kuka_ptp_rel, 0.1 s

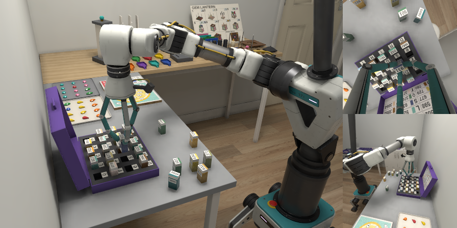R joints 131 31 -91 85 106 -101 29, 734 -147 110, 0 0 -100, 90 44 0, 19, tips 0 -15 199, 13 8 198, -14 9 199. Torso joints 108. Base. Camera 947 534 594, -42 -76 -49, -88 47 3

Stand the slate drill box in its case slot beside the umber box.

PTP_REL {A1 -0.36, A2 0.10, A3 -0.70, A4 1.47, A5 -1.24, A6 0.61, A7 0.87}
GRIP(4.0)
